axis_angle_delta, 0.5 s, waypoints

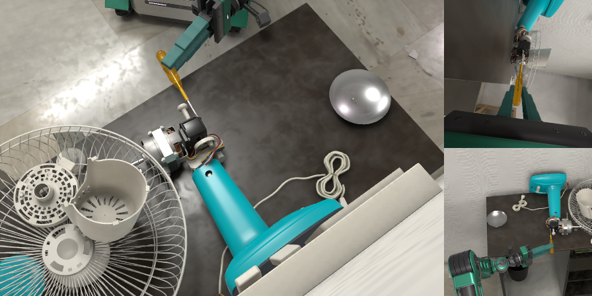R 944 185 51, 89 -46 -5, 5 -1 100, 20. Camera 1404 372 901, -34 -6 -94, -17 98 0

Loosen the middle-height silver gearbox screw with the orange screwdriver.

position: -0.4 -0.5 0.2; rotation: 0.79 0.61 0.03 13.4; gripper: 0.0
